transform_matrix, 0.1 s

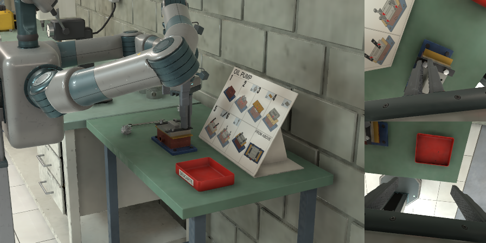R 428 -282 280, 0 0 -100, 0 -100 0, 128. L 580 -34 93, 0 0 -100, -85 -53 0, 12. Camera -258 -1834 756, 40 86 -31, 91 -42 0
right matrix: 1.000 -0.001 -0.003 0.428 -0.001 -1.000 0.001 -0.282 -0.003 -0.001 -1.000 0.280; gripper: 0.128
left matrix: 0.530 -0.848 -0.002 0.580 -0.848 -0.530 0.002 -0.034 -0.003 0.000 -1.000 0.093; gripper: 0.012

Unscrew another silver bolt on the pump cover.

right matrix: 1.000 0.000 -0.001 0.428 0.000 -1.000 0.000 -0.282 -0.001 0.000 -1.000 0.280
left matrix: 0.922 -0.386 -0.004 0.581 -0.386 -0.922 0.001 -0.035 -0.004 0.000 -1.000 0.093; gripper: 0.000
